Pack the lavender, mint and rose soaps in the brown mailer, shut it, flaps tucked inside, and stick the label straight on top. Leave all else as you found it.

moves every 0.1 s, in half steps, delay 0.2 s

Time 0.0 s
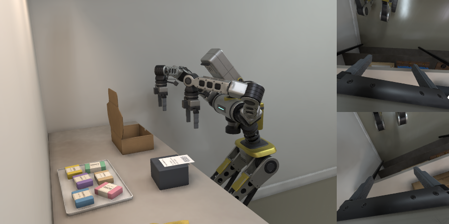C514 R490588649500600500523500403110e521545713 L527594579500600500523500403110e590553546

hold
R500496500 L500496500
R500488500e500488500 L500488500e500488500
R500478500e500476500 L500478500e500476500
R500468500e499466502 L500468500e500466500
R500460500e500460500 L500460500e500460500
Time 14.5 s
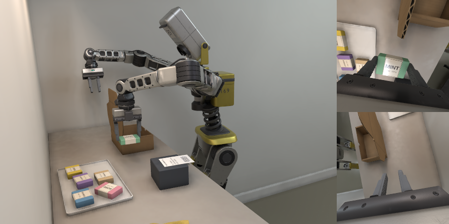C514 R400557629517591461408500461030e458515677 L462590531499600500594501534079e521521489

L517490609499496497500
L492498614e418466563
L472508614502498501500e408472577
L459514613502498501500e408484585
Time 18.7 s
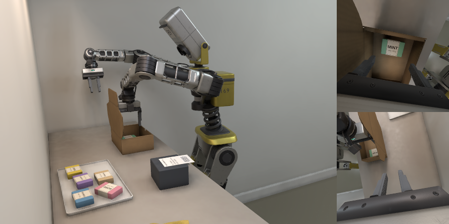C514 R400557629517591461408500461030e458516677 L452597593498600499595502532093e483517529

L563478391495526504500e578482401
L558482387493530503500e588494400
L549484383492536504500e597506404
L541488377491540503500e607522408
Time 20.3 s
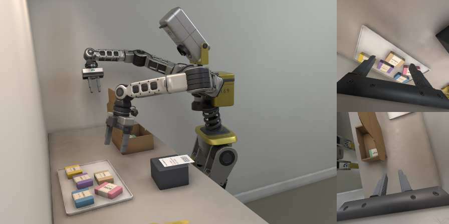C514 R400557629517591461408500461030e458516677 L441594501475596485567506426093e520527488

L413514443491520503500
L438510460492514502500
L463506477494508501500
L482502490
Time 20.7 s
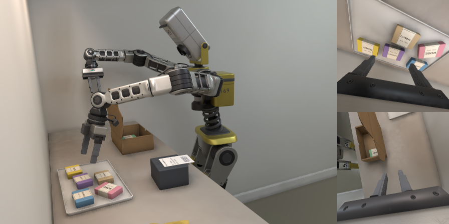C514 R400557629517591461408500461030e458516677 L421597488472594483554501416093e507531495

hold
hold
hold
L500516500500500500494
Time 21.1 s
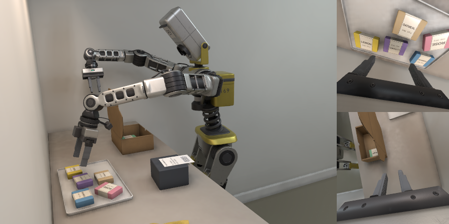C514 R400557629517591461408500461030e458516677 L418598486471594483552500415093e505532496

L502534501500502500500
L503552499
L503560499
L502558501
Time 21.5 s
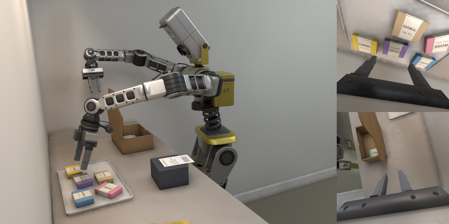C514 R400557629517591461408500461030e458516677 L418604486471594483551500414087e504535496

L502548501
L500536500e491510506
L500524500
L499512502
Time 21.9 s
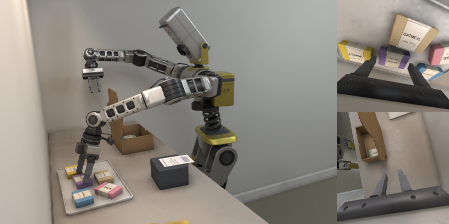C514 R400557629517591461408500461030e458516677 L419615486471594483551500414087e503539496

hold
L500500500
hold
L500500500500500500486
hold
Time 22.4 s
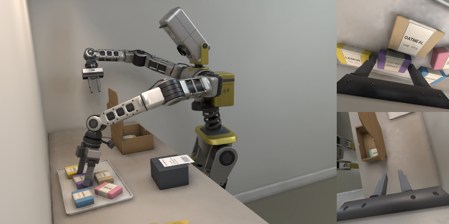C514 R400557629517591461408500461030e458516677 L419617486471594483551500414087e502539497

hold
hold
L501498498
L501486498500500500490
L502472501
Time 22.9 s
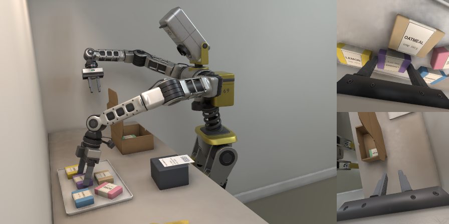C514 R400557629517591461408500461030e458516677 L419617486471594483551500414079e502539497

L508452506500498500500
L519440511501494498500
L543444525504484498500
L571458542504474498500
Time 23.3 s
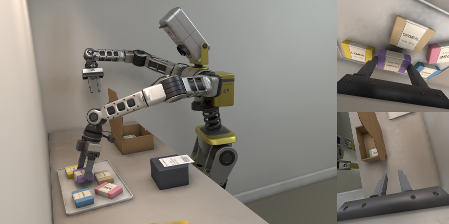C514 R400557629517591461408500461030e458516677 L421607487471594482553500415079e506535495

L591470555505466496500
L599476564506460495500e557492474
L602478568506456495500e551494479
L599476571505454496500
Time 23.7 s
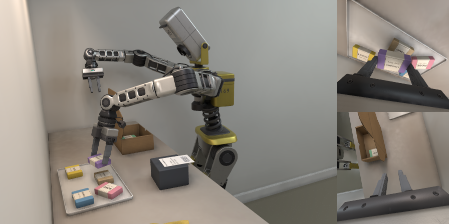C514 R400557629517591461408500461030e458516677 L439600498478595480572502430079e518529489

L596476579503454495500
L590474584502452494500
L581474590501450496500
L568474598501448496500
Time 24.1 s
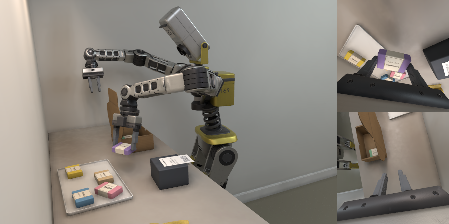C514 R400557629517591461408500461030e458516677 L460594514488596476591501459079e524527487

L551478606498448496500e436464536
L534480613497448498500e415456556
L512486617497452498500e403460574
L489494619497458498500e397470589
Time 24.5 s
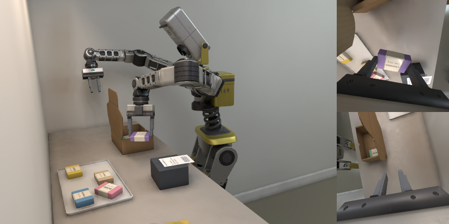C514 R400557629517591461408500461030e458516677 L471589536500596472600499496079e512520494

L470502618497464498500e398482602
L457508616496468499500
L448516610497474501500
L443522607497480501500
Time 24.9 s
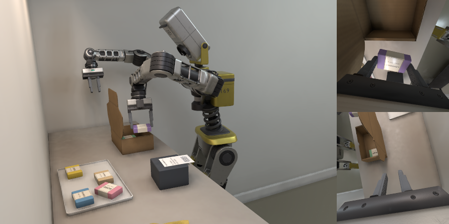C514 R400557629517591461408500461030e458516677 L466589561509595469597499524079e491516516

L442526601497484501500
L445528591499486502500
L458522568499490502500
L471514546
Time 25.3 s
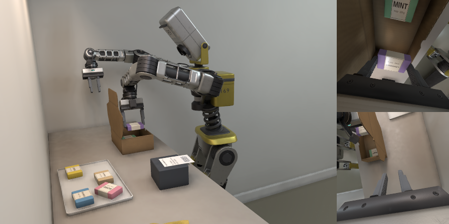C514 R400557629517591461408500461030e458516677 L455594582513594468593499538079e478521538

L485508521
L495504507502500501500
hold
hold
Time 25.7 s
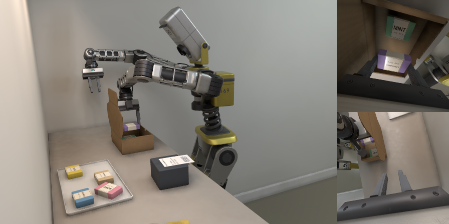C514 R400557629517591461408500461030e458516677 L451596589513594469592500539079e476524545

L500516500
L500538500
L500560500
L500572500
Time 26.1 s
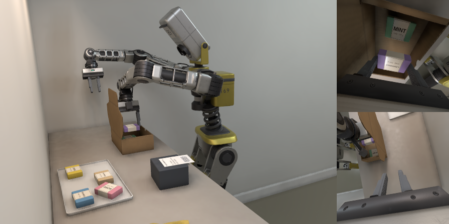C514 R400557629517591461408500461030e458516677 L451600589513594469592500539079e476526545

L500566500
L500552500e495524511
L500534500
L500520500
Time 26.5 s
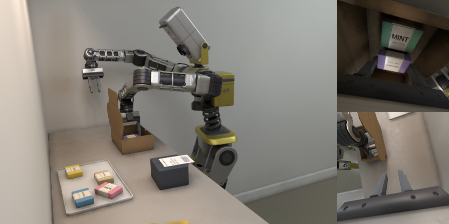C514 R400557629517591461408500461030e458516677 L451614588514594469592500539079e474534547

L500508500
hold
hold
L500500500500500500514
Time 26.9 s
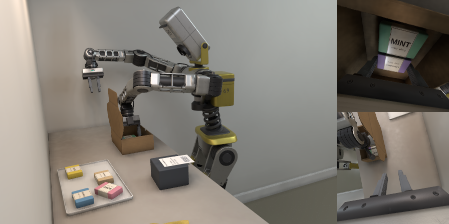C514 R400557629517591461408500461030e458516677 L451617588513594469592500539079e474535548

hold
hold
hold
L500494500
L500482500
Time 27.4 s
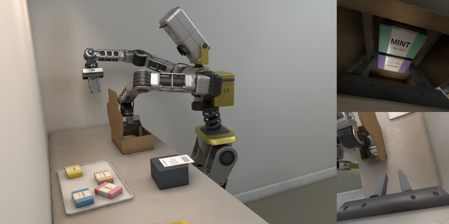C514 R400557629517591461408500461030e458516677 L451617588513594469592500539093e474535548

L501458498
L505432493
L515420479503506499500
L531424456507512497500
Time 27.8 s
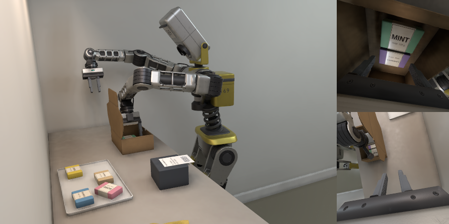C514 R400557629517591461408500461030e458516677 L451608588513594469592500539093e475530546

L547438432508518496500
L559454414511524495500
L563464402512526496500
L563470395512528496500e584482378
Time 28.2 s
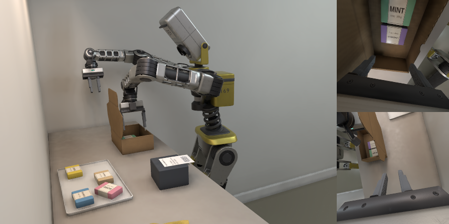C514 R400557629517591461408500461030e458516677 L460594574511596473596496527093e483520527

L556474390512530496500e598492383
L547480386512530496500e610506389
L534488383512530496500
L519494377511530498500
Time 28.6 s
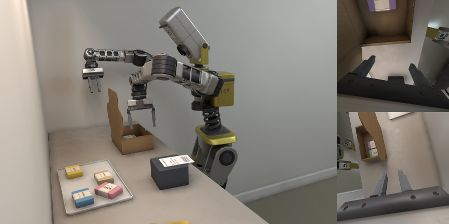C514 R400557629517591461408500461030e458516677 L472588551507598481600493505093e504518501

L503502376511528498500
L489508376510526500500
L476514376508526498500
L465518379507524500500e542522485
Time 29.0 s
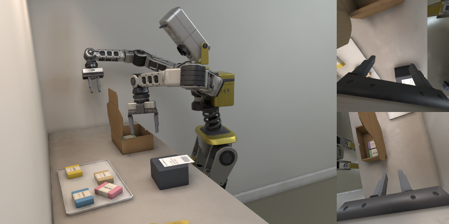C514 R400557629517591461408500461030e458516677 L473588525505599489598494483093e527528486

L455520379506522502500
L448522382506520502500
L446524385506520502500
L443522385506518502500
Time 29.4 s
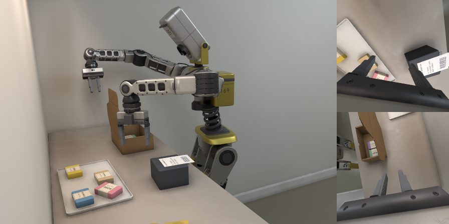C514 R400557629517591461408500461030e458516677 L464592499503600494594495466093e532532484

L441522389505518503500
L442522394503516502500
L452518411502514504500
L464514439502510504500
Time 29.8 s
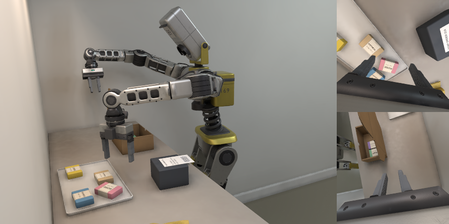C514 R400557629517591461408500461030e458516677 L452597475501600499589498454093e522534486

L479508464
L489504485497502501500
hold
L500502500500500500500
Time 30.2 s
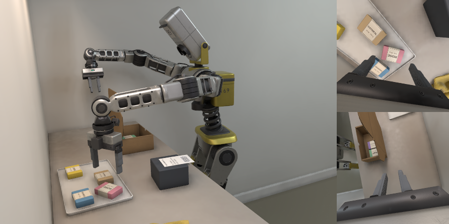C514 R400557629517591461408500461030e458516677 L447598466500600500586500449093e515536489

L500500500
hold
L498508499
L498524499
